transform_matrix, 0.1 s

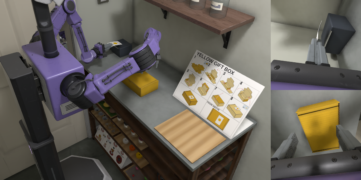R 555 -71 159, 0 10 -99, -100 0 0, 94. L 552 357 114, 97 26 -1, 0 -1 -100, 0. Base. Camera -228 -1040 980, 46 64 -62, 82 -58 1
right matrix: 0.002 -1.000 -0.004 0.555 -0.995 -0.003 0.103 -0.071 -0.103 0.003 -0.995 0.159; gripper: 0.094
left matrix: 0.262 -0.004 0.965 0.552 -0.965 -0.005 0.262 0.357 0.004 -1.000 -0.006 0.114; gripper: 0.000
base: 0.000 0.000 0.000

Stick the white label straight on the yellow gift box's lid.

right matrix: 0.002 -1.000 -0.003 0.555 -0.995 -0.003 0.103 -0.071 -0.103 0.003 -0.995 0.159
left matrix: 0.262 -0.019 0.965 0.537 -0.965 -0.001 0.262 0.299 -0.004 -1.000 -0.019 0.122
